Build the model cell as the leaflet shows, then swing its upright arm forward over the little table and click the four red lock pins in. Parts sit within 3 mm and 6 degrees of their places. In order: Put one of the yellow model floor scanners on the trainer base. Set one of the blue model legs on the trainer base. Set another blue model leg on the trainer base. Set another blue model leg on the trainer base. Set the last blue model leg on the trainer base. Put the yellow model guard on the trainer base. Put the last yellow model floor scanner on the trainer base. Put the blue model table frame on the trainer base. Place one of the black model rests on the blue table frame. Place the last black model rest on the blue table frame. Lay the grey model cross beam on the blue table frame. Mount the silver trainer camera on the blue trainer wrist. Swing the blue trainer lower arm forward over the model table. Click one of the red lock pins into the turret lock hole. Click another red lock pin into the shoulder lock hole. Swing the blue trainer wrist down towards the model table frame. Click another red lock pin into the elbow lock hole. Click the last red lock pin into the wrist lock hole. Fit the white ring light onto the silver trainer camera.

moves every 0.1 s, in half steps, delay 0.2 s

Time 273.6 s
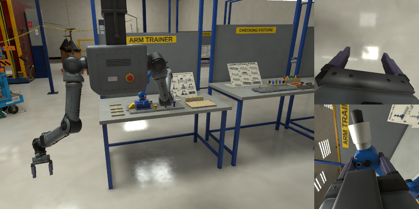C519 R499575758472500596527596508072e512619628 L310722544514591460402508483094e373627534

R520526504487502543500
R520526504487502543500
R518528505487502543500
R516528503487504543500
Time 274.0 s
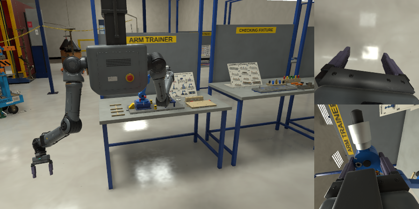C519 R503580759472500596494600498072e507619629 L310722544515591460402508483094e373627534

R516530503487504543500
R514530503487502543500
R514530503487502543500
R512530503485502543500
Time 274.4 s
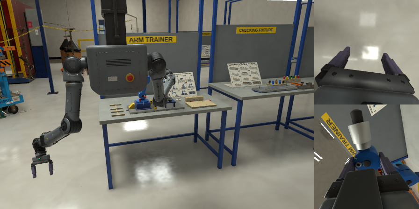C519 R507586760473499596462592490072e502619629 L310722544515591460402508483094e373627534

R510532501486502545500
R510532501485502543500
R508532501485502543500
R506532500485502541500
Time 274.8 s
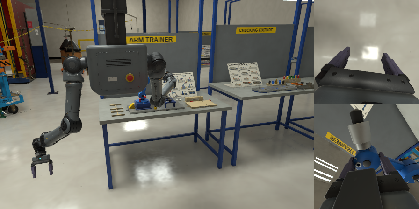C519 R509592761473499596437575483072e498619630 L310722544515591460402508483094e373627534

R506532500485502539500
R504528500487502535500
R502522500488502527500
R500516500491502519500
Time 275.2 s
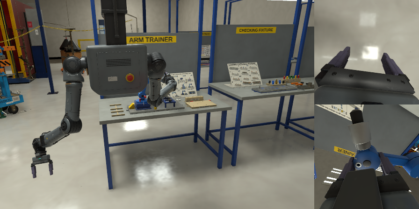C519 R511599761473499596415547477072e493618631 L310722544515591460402508483094e373627534

R500512500493502511500
R500504500496500504500
hold
hold
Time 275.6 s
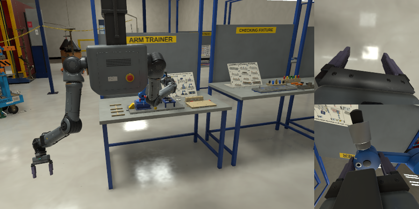C519 R512602761474499596409534476072e491618631 L310722544515591460402508483094e373627534

hold
R498498500498500498522
hold
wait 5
R502500500
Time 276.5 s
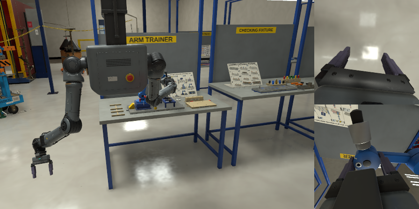C519 R511602761474499596409534475081e491618632 L310722544515591460402508483094e373627534

R503500492
R507500481
R511506463500500500497
R518510444500502500500
